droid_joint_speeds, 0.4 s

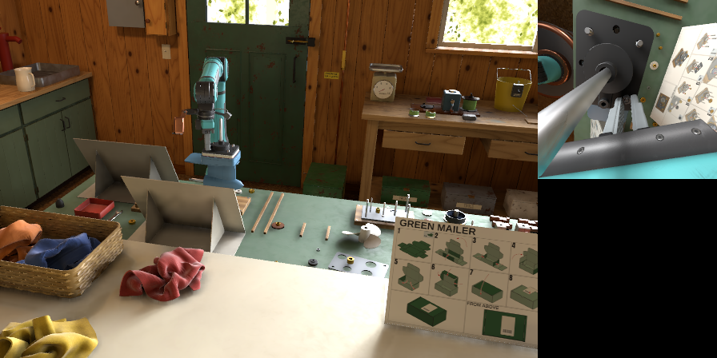R joints -15 -4 96 0 87 80, 605 142 283, 1 0 -100, 91 42 1, 14. Base. Camera 2323 780 967, -89 -20 -41, -22 97 2

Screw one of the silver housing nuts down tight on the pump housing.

[-0.01, -0.01, 0.01, -0.01, 0.00, 1.36, 0.93, 0.000, 0.000, 0.000]
